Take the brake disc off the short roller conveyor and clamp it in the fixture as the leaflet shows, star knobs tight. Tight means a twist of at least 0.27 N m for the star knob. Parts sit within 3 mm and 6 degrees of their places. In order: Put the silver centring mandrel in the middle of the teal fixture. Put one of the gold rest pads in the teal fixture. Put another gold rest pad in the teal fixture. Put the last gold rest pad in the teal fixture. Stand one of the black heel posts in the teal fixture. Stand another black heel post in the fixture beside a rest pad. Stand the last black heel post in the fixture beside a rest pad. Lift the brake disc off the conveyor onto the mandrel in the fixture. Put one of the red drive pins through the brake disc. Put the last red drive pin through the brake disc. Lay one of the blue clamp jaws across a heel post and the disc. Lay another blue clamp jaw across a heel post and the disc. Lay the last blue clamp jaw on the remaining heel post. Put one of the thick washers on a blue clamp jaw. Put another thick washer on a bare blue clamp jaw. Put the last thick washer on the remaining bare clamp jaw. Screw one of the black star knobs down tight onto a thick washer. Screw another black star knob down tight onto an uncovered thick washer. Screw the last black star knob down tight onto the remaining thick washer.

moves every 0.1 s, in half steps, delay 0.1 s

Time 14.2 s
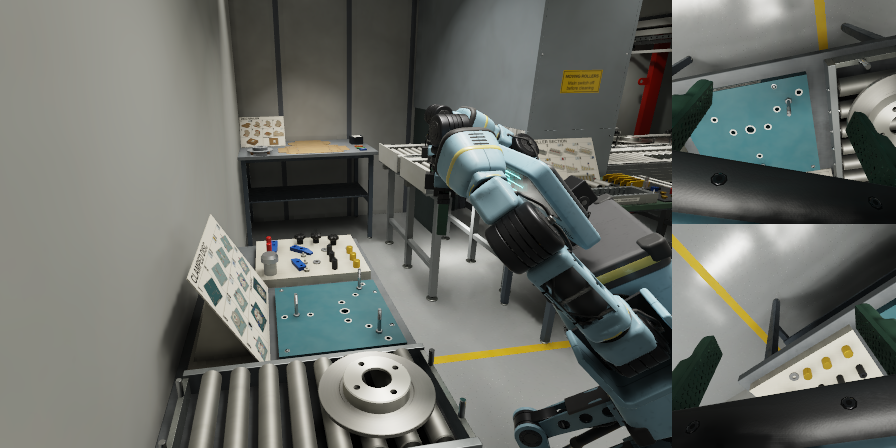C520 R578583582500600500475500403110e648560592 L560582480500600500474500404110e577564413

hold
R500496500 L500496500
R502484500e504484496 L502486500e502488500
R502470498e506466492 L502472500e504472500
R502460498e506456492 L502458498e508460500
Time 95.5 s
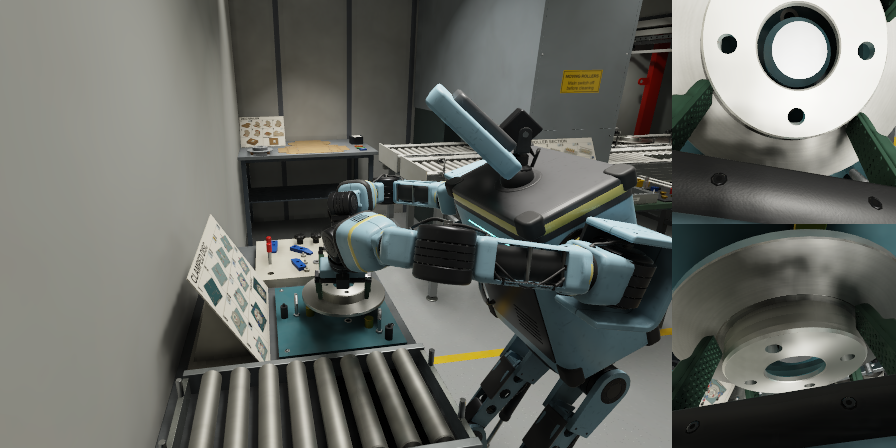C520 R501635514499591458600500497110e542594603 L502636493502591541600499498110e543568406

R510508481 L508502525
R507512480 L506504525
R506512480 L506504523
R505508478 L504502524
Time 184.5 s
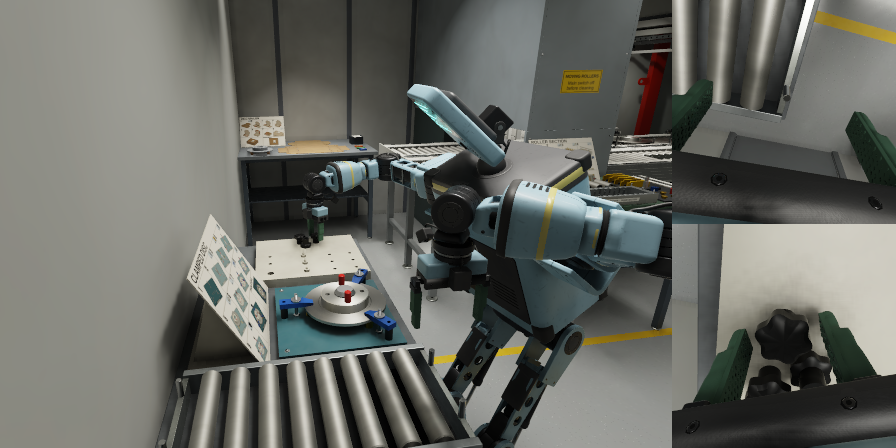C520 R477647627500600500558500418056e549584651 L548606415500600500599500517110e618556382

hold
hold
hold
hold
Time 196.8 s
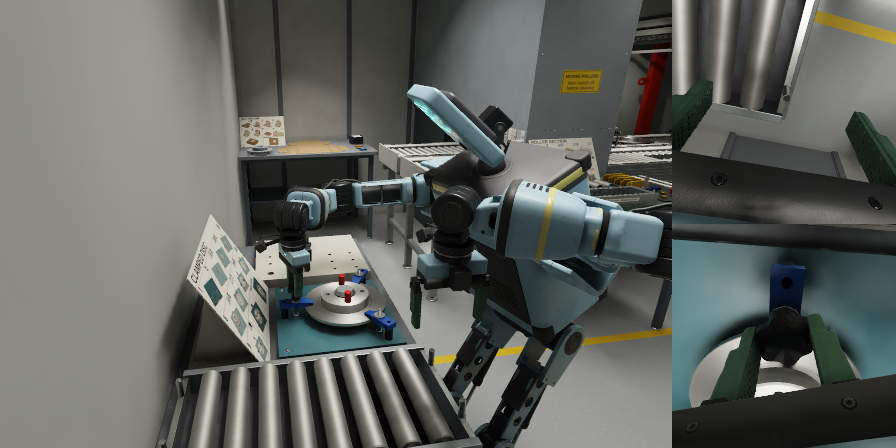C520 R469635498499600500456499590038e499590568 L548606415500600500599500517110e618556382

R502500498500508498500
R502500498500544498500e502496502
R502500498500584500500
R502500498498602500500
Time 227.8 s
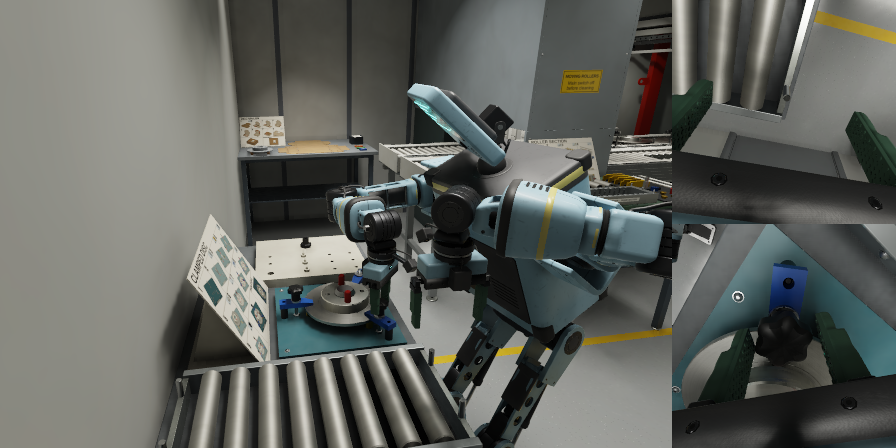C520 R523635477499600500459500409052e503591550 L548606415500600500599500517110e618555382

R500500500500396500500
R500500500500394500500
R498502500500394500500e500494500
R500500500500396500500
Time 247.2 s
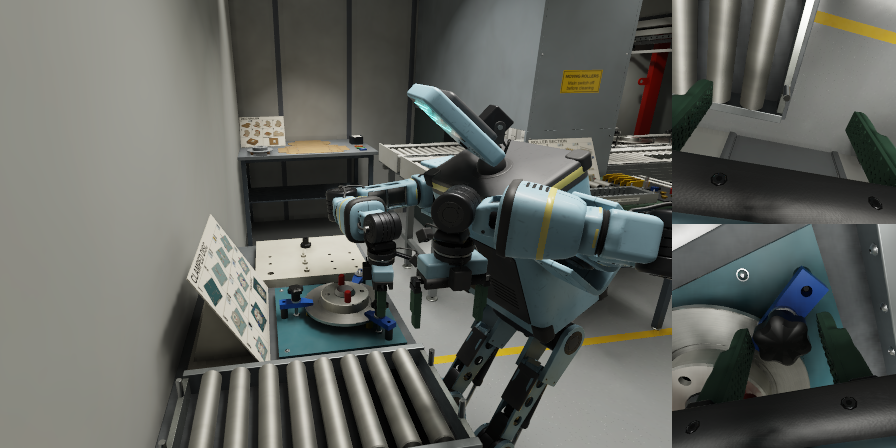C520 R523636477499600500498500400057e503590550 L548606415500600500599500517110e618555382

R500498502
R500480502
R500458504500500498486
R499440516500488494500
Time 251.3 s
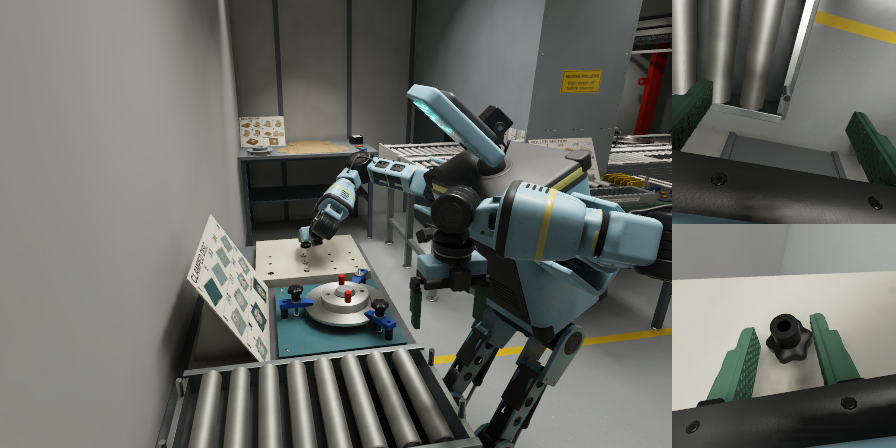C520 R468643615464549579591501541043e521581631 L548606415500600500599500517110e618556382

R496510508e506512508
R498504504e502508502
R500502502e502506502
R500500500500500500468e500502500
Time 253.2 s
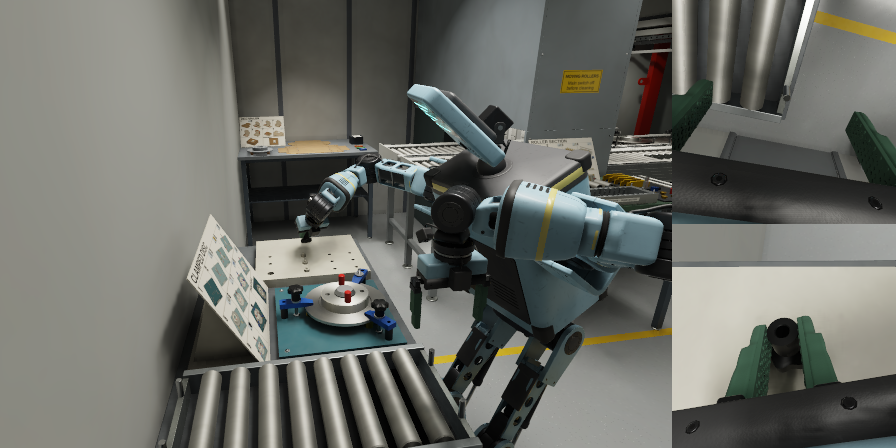C520 R467640617472575560591500541023e533583642 L548606415500600500599500517110e618556382

R506494506469500485500
R508494504469500485500
R508498506467500485500
R508500506467500485500
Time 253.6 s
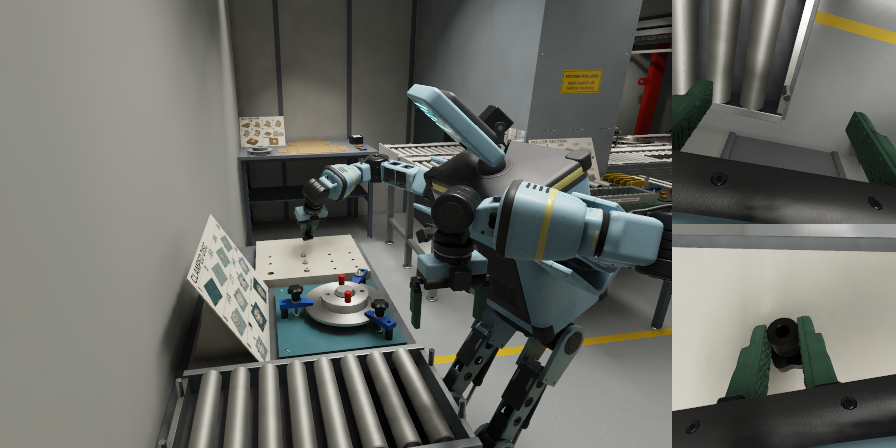C520 R469639618481588543591500541023e538584645 L548606415500600500599500517110e618556382

R510500508467500485500
R508502506469500485500
R508504506469502485500
R508504506469500485500
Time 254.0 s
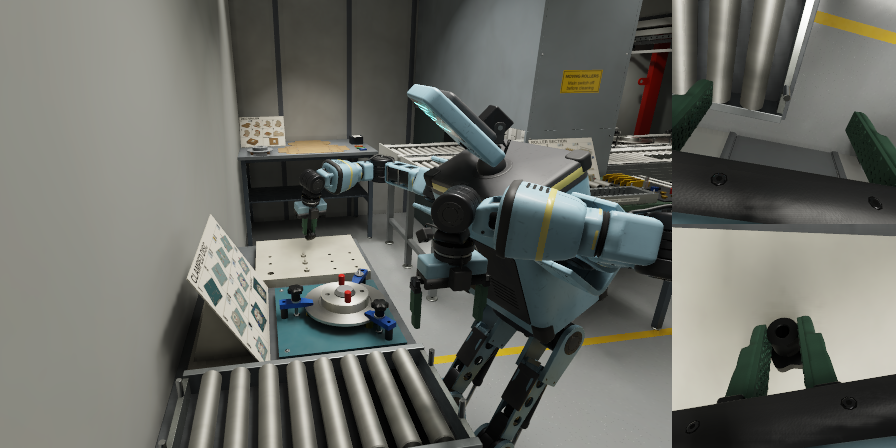C520 R471639620491598519591500542023e542585648 L548606415500600500599500517110e618556382

R510506506467500485500
R508508506467500485500
R506508504469500485500
R506510502469500485500
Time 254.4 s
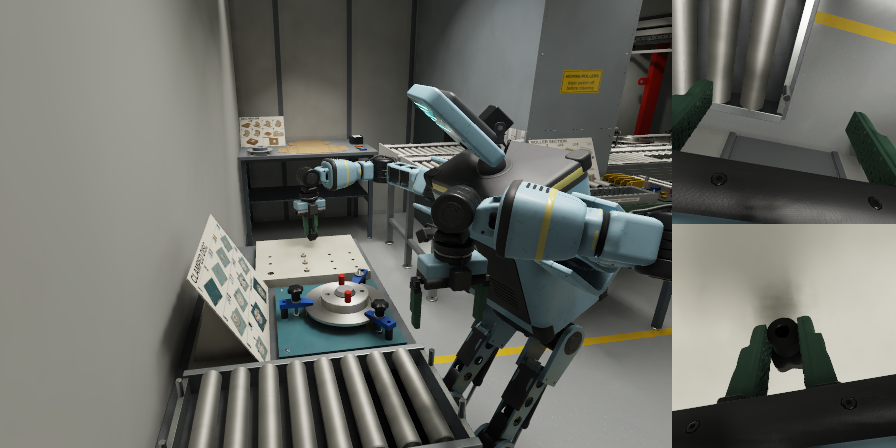C520 R473641621504600491591500542023e544586648 L548606415500600500599500517110e618556382

R506510502469500485500
R504510502469500485500
R504512502467500485500
R502512500467502485500
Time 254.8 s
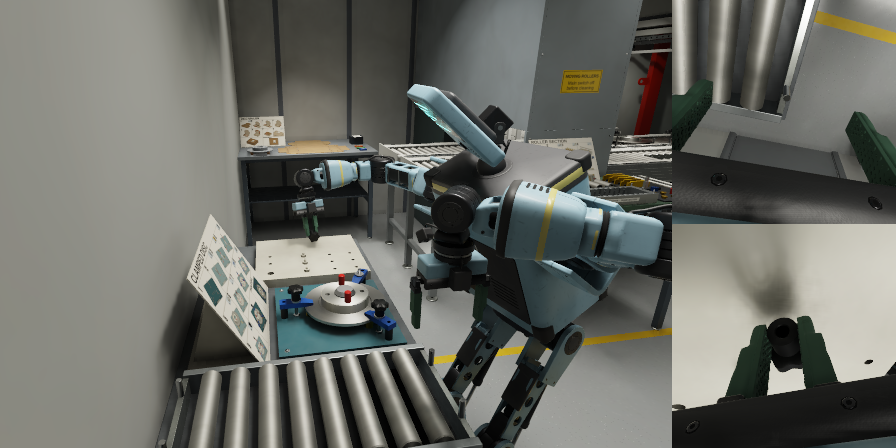C520 R474643621514595471591500542023e542586648 L548606415500600500599500517110e618556382

R502510498469502485500
R502510500469500485500
R500510500469500485500
R500510498471500487500
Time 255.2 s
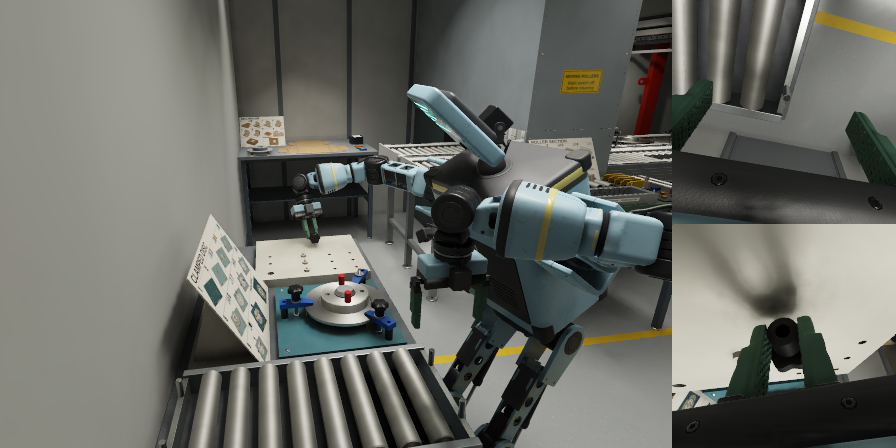C520 R474645621525580446591500542023e534586643 L548606415500600500599500517110e618556382

R500514498482500493500
R500518500
R500514500498500500500
R500510500
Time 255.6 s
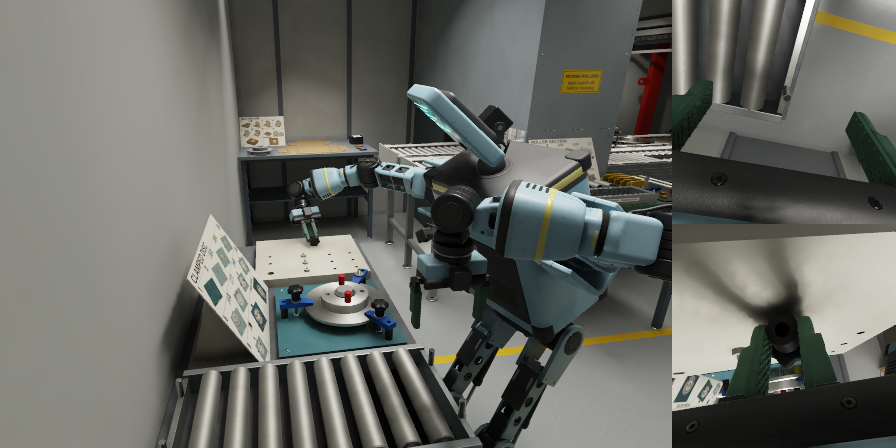C520 R474648621529572437591500542023e531587640 L548606415500600500599500517110e618556382

hold
hold
hold
R500500500500500500539
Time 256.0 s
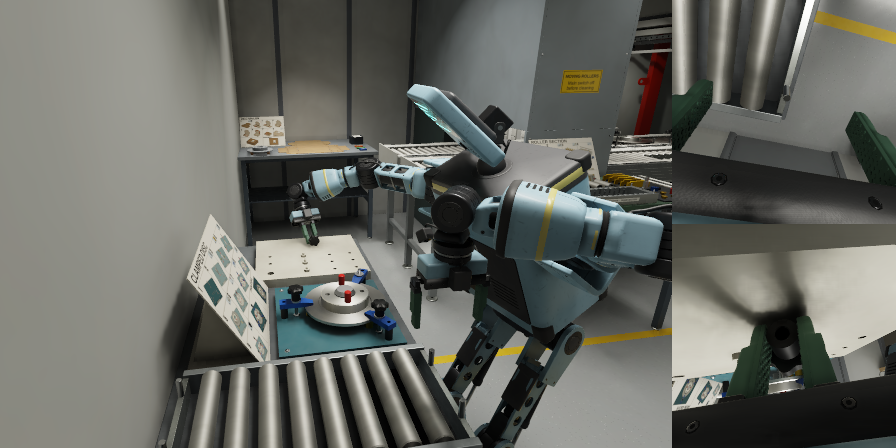C520 R474649620529572437591501542023e530588640 L548606415500600500599500517110e618556382

hold
hold
hold
hold
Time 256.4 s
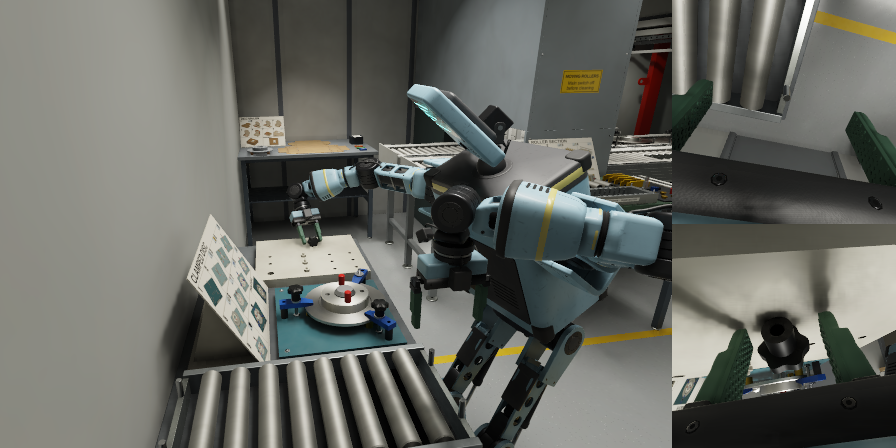C520 R474649621529572437591501542061e530588640 L548606415500600500599500517110e618556382

hold
R500494500504500500500
R500484502510500504500
R500478502516500507500
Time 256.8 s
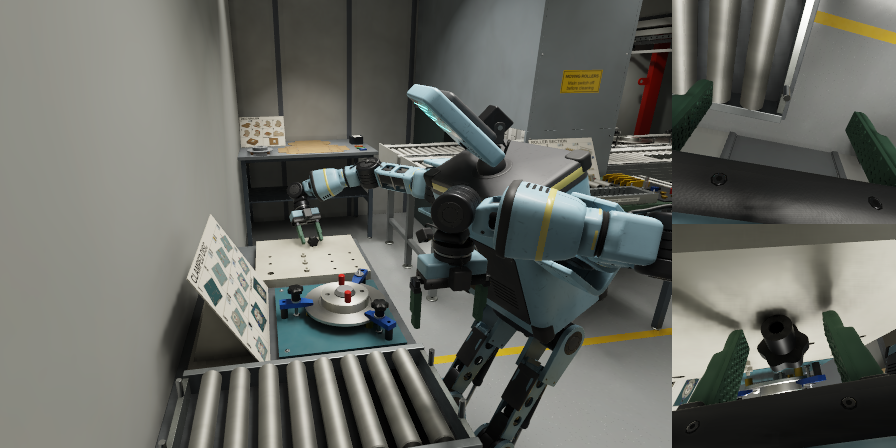C520 R474649621529573439591500542062e531587640 L548606415500600500599500517110e618556382

R502480500524500511500
R500484502531498513500
R498484502531498515500
R498484500531500515500
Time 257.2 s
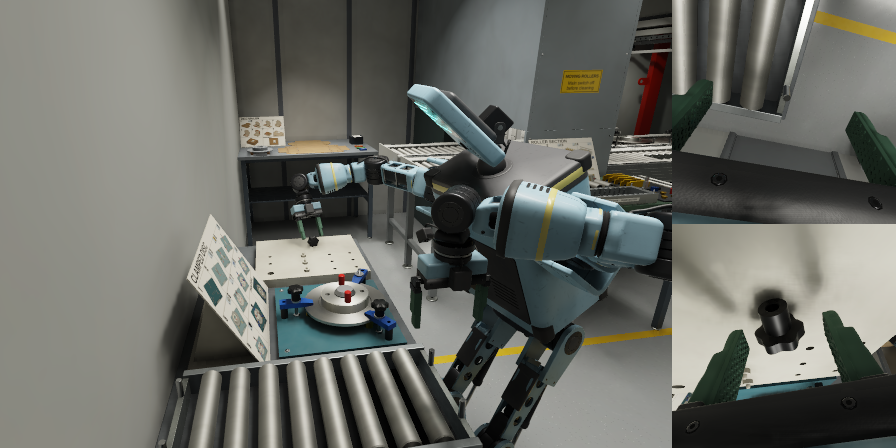C520 R474644621521588457591500543062e539586646 L548606415500600500599500517110e618556382

R500484502531500515500
R500486502531500515500
R500486500531500515500
R500486498531500513500
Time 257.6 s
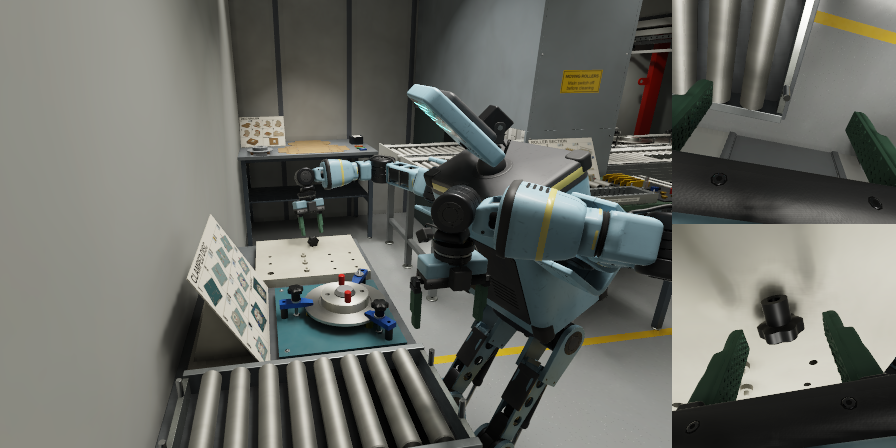C520 R474641621511597477591500542062e543586648 L548606415500600500599500517110e618556382

R502484496531500513500
R504486494531500515500
R504488492531500515500
R504492490531500515500
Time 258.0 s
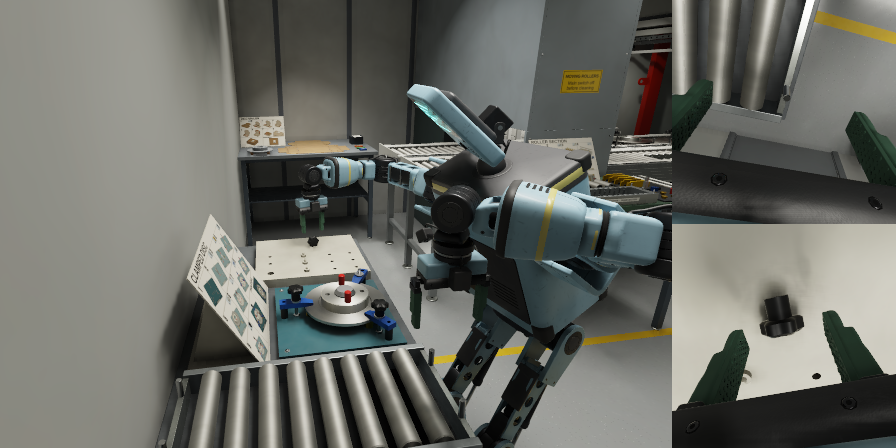C520 R475637620498600503591500541062e546586649 L548606415500600500599500517110e618556382

R504494488531500515500
R505498486531500513500
R505500486531500513500
R508500488531500513500
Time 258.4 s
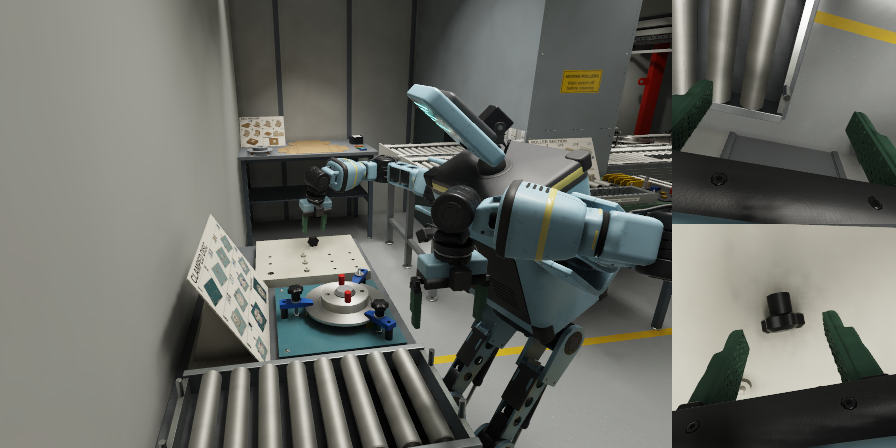C520 R476637618489596524591500541062e545586649 L548606415500600500599500517110e618556382

R508500488531498513500
R506500488531498515500
R505500486531500515500
R505502486531500515500
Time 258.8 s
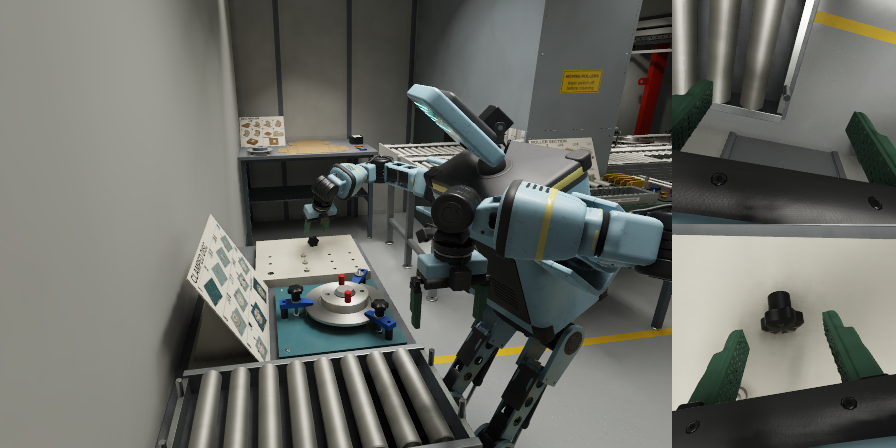C520 R477636615477584549591501542062e540585646 L548606415500600500599500517110e618556382

R506504488531500513500
R506508490531500513500e461494475
R504510492533500515500e461490473
R502510494533500515500e459498468
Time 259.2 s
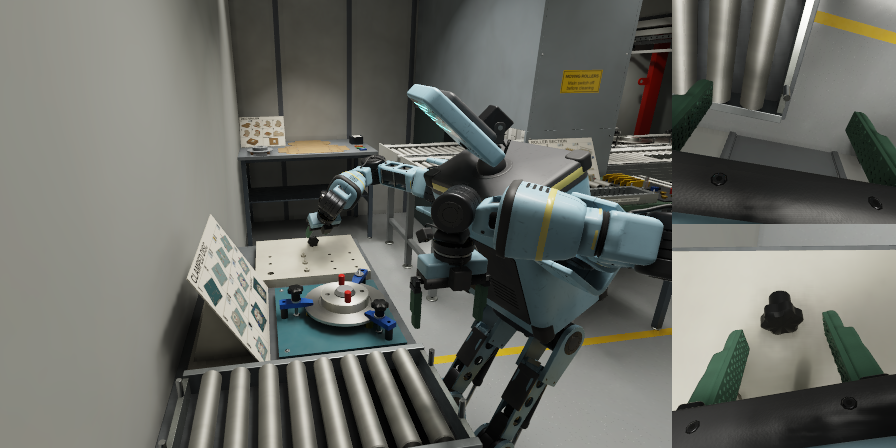C520 R478638612470570565591501542062e534585642 L548606415500600500599500517110e618556382

R502514496531500513500e461504467
R502512500522500509500e471500475
R500504502510500506500
hold
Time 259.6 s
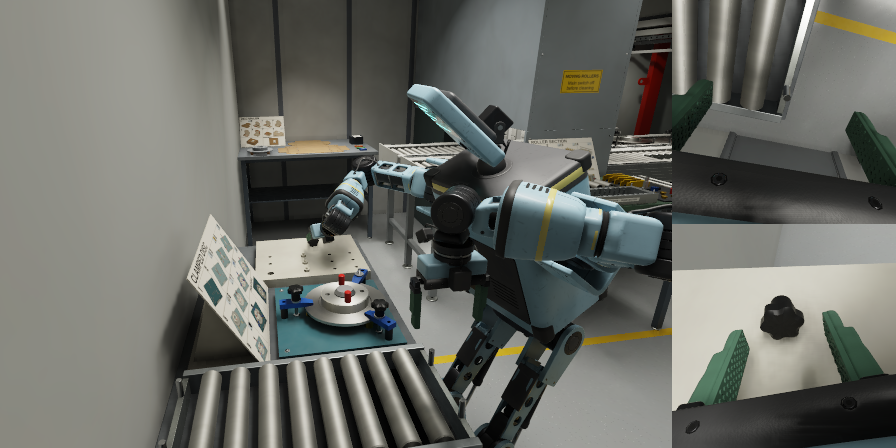C520 R478640612464553577591500542062e526584636 L548606415500600500599500517110e618556382

hold
hold
R492514510500502498500
R485526521500504498500
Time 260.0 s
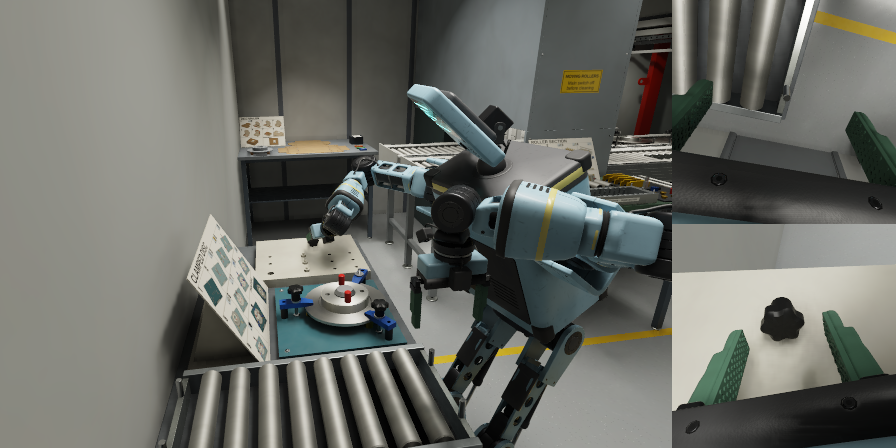C520 R478641613465552578591500541062e526585636 L548606415500600500599500517110e618556382

R483530527500504500500
R483526527
R489520520500502500500
R494514512
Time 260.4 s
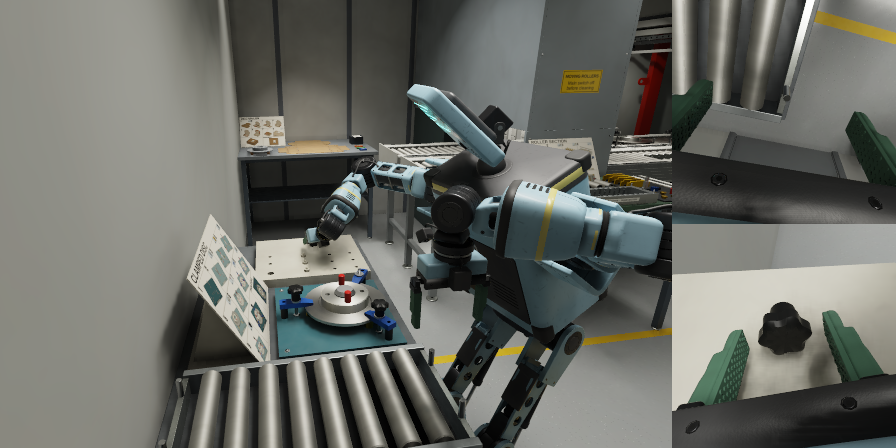C520 R474646618467552578592500539062e526586636 L548606415500600500599500517110e618556382

R496508506
R498506504
hold
hold
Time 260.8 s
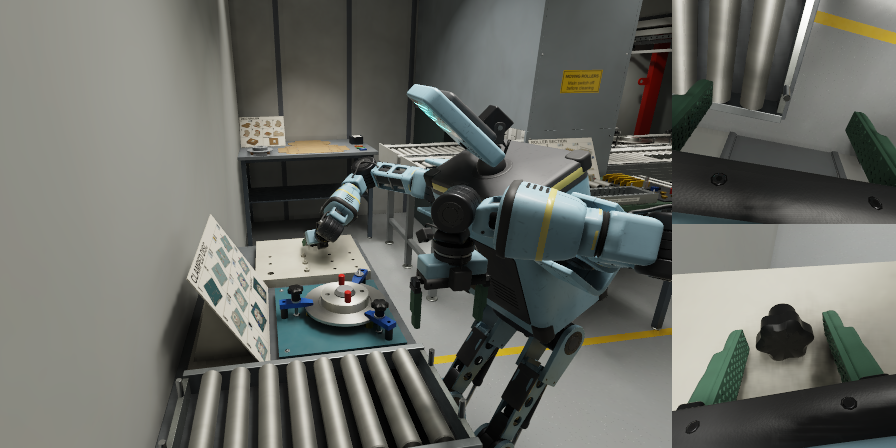C520 R474648619467552579592500539062e526586636 L548606415500600500599500517110e618556382

R500500500500500500467
hold
hold
hold
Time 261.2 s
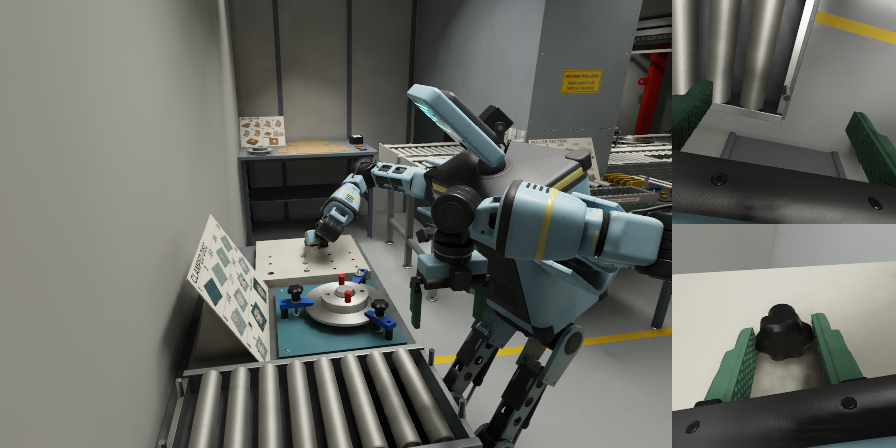C520 R474648619467552579592500539044e526586636 L548606415500600500599500517110e618556382

hold
hold
R500482500498496498500
R498462498494492498500
R498446494488478494500
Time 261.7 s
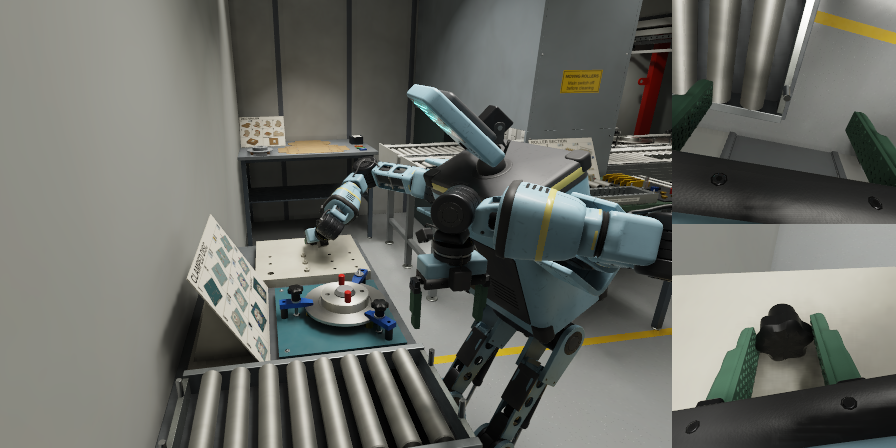C520 R473644619465554576591500541043e529586639 L548606415500600500599500517110e618556382

R498436488482464489500
R503434478479458487500
R509438468479456485500
R514446453481456483500
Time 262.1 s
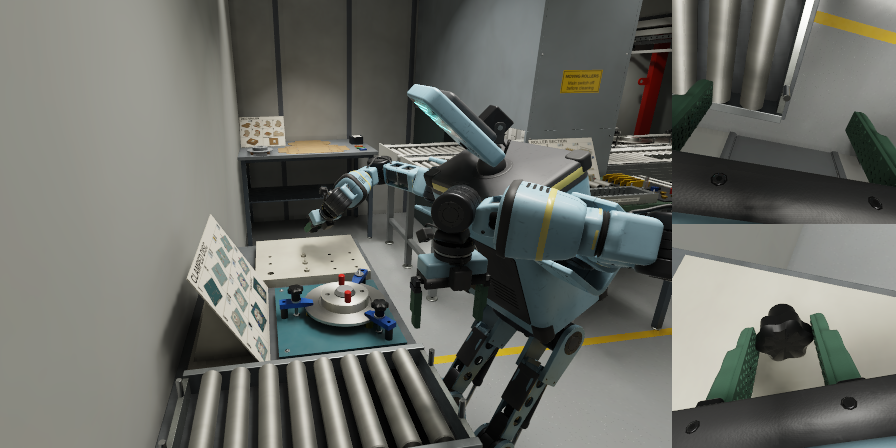C520 R474632615453567557577500564043e541586647 L548606415500600500599500517110e618556382

R520456443483456481500
R526466435485456481500
R529474431485456479500
R531484429487458476500
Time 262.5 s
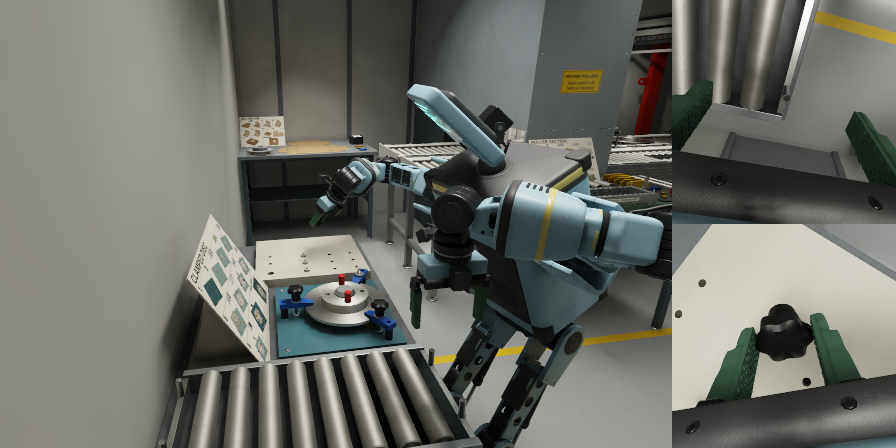C520 R479623602448580531551500586043e548587650 L548606415500600500599500517110e618556382

R533490427489458474500
R533494427493456474500
R535498427495456474500
R537500427495456474500
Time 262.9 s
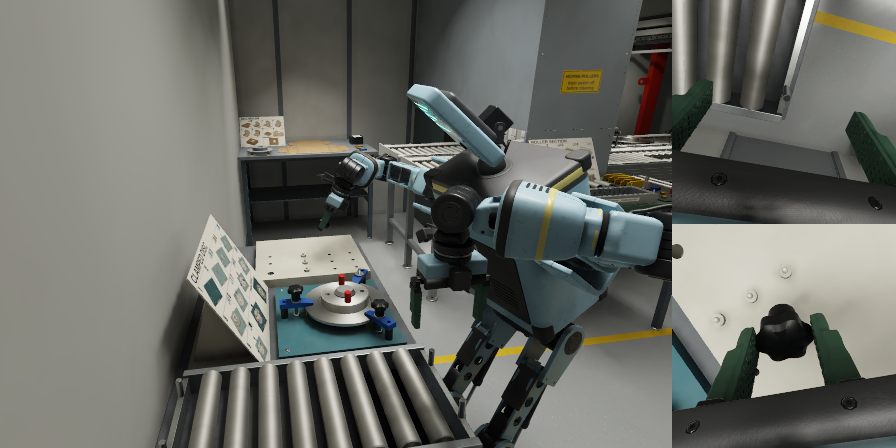C520 R486620586458590509519499598043e545585649 L548606415500600500599500517110e618556382

R535498429497458474500
R537498431501458474500e455466470 Le502500500
R537498431503456474500
R537496431505456474500
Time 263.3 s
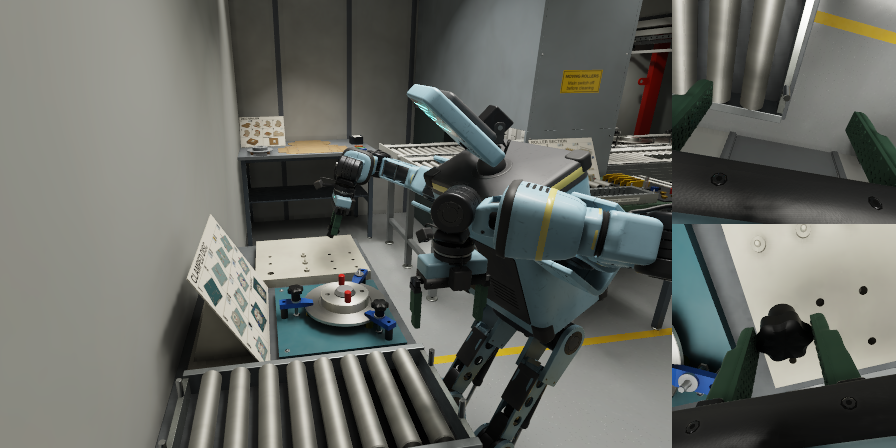C520 R495620570476597497485499599043e536580644 L548606415500600500599500517110e618556382

R539498432507456474500
R537496433509456476500
R538496435509456478500
R538498435513458477500e445460426
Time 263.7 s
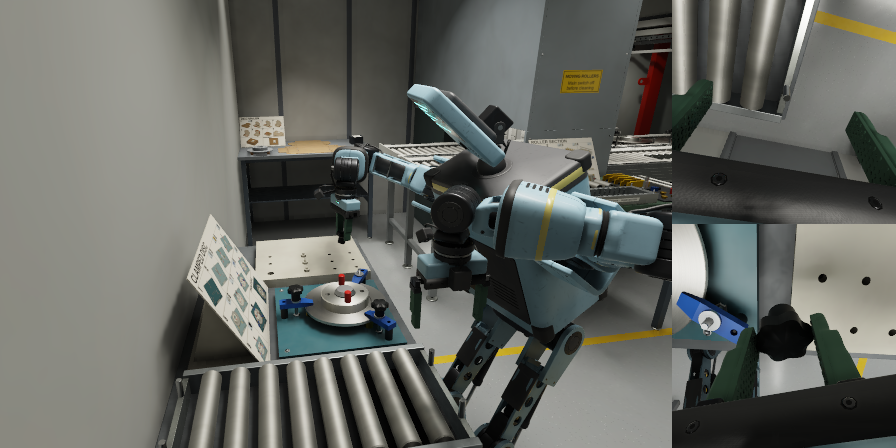C520 R503619554496600499453499588043e524571632 L548606415500600500599500517110e618556382

R536498437515458479500
R536500437515456481500
R534504443515460483500
R524510457514470487500
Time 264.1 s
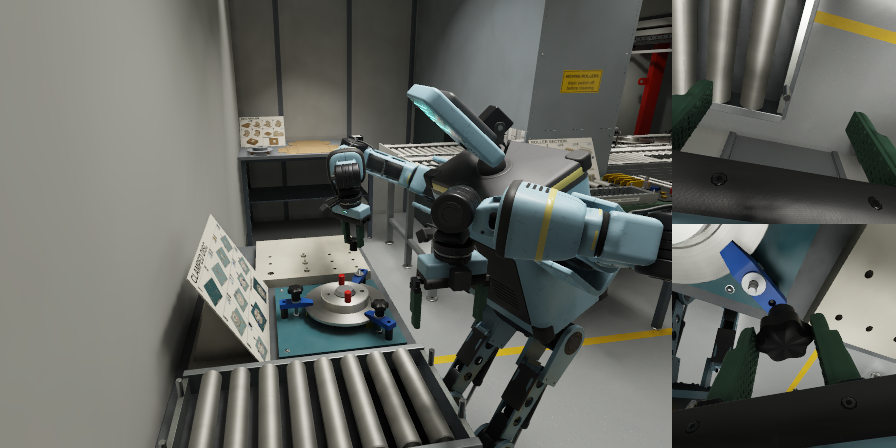C520 R511619540510599512426499568043e512564613 L548606415500600500599500517110e618556382

R515514471508482492500
R508516488504492496500e491498476
R502512496
R500506500
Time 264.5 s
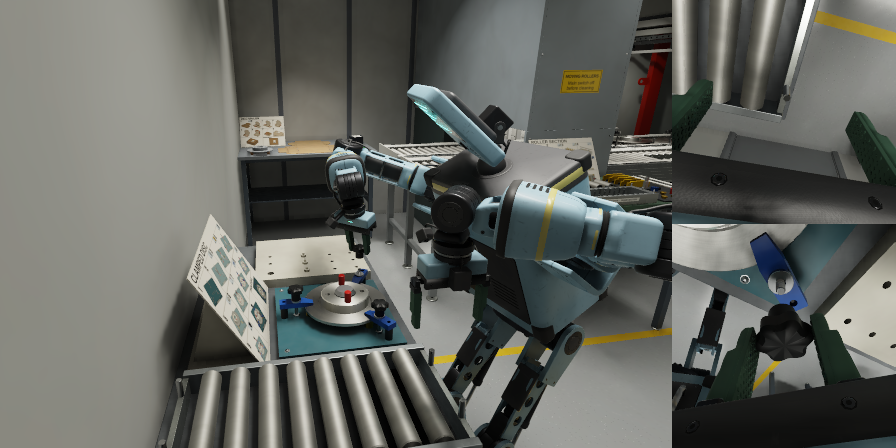C520 R514622535513597519418500558043e506563601 L548606415500600500599500517110e618556382

hold
R500500500
hold
R500502500
R500514500498498502500
R500528502
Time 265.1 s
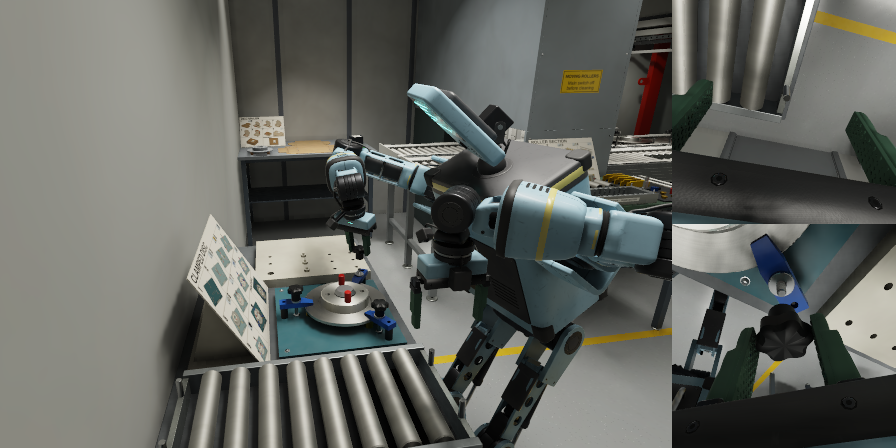C520 R514623535513597519419500558043e506563601 L548606415500600500599500517110e618556382

R500536502
R500540500
R500536500
R500528500
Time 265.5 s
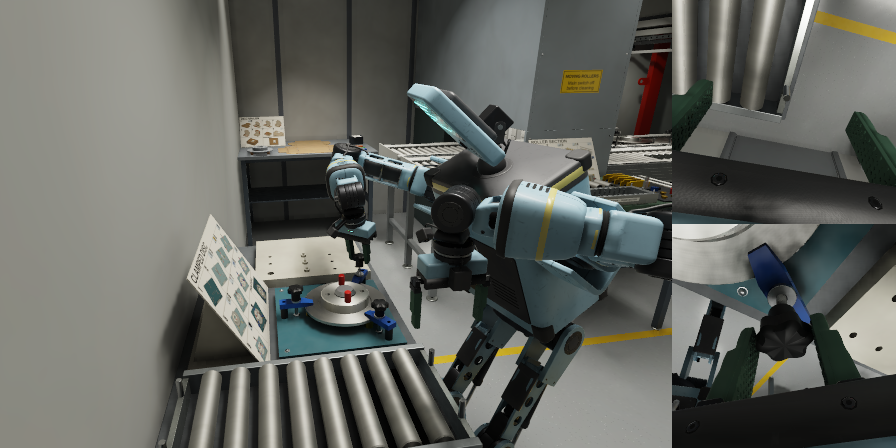C520 R514630535512598518418499558043e505567601 L548606415500600500599500517110e618556382

R500518500e498502496
R500510500
hold
R500504500
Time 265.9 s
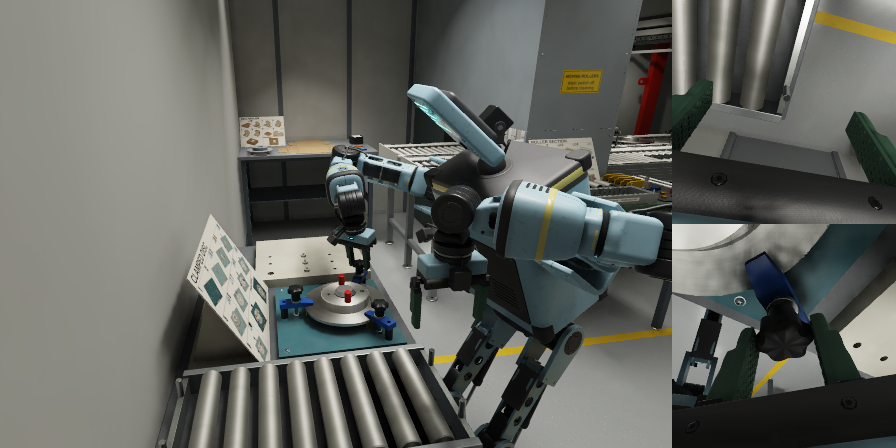C520 R514635535512598519418499557043e505568601 L548606415500600500599500517110e618556382

hold
hold
R500504500500500500513
hold
hold
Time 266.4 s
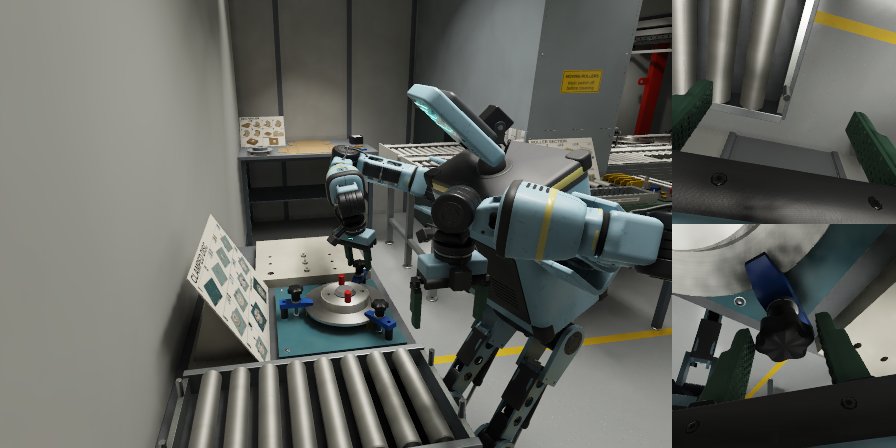C520 R514635535512597519418499557056e505568601 L548606415500600500599500517110e618556382

hold
R498500500496492502500
R498500498492478506500
R498500498488470506500
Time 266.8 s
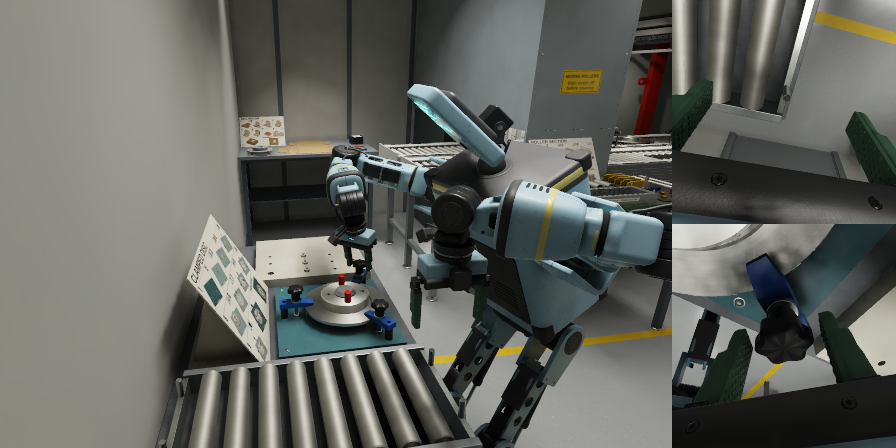C520 R514635535509598517414499551056e505569601 L548606415500600500599500517110e618556382

R500500500486466507500
R500500500486466507500
R500498498486466505500
R498498498486466503500e509500526
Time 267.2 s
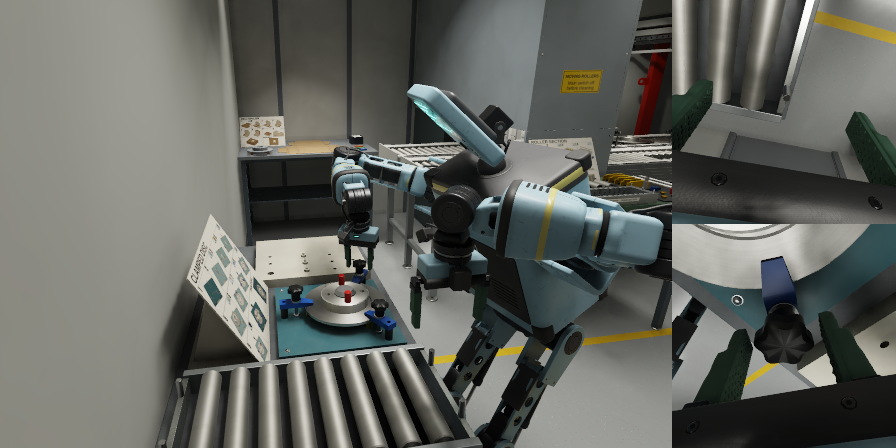C520 R514635535501600509405499530056e506570605 L548606415500600500599500517110e618556382

R500500498484466503500
R500500498488474502500
hold
R500500500498498500500
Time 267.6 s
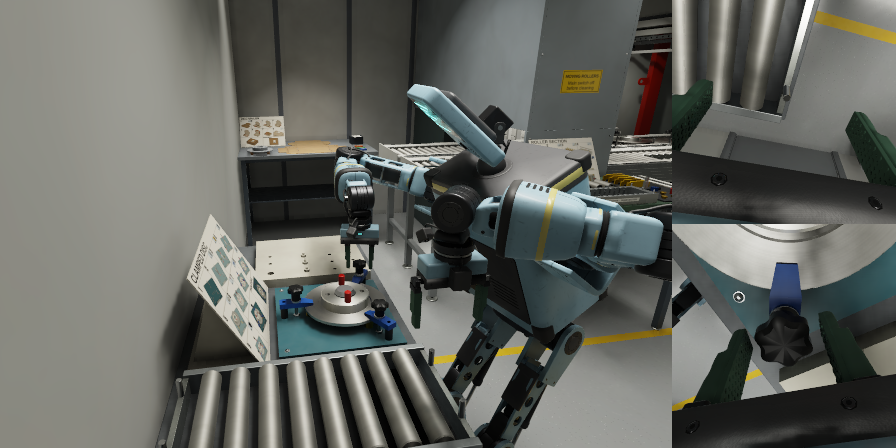C520 R514635534499600500400499509056e508571610 L548606415500600500599500517110e618556382

hold
R500500500500500500468
hold
hold
